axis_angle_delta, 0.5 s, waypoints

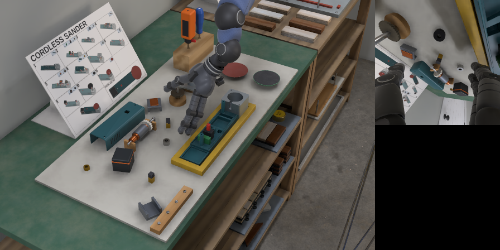R 743 -197 91, 57 10 -81, -49 84 -24, 152, tips 0 -90 177, 15 89 178, -15 90 178. Base. Camera 438 1167 1158, 15 -76 -63, -98 -19 0

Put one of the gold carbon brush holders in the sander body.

position: 0.7 0.1 -0.4; rotation: -0.16 0.96 0.25 9.4; gripper: 13.1; thumb: 0.0 1.3 -0.1; index: 0.0 -1.5 0.0; middle: 0.0 -1.6 0.0
base: 0.0 0.0 0.0
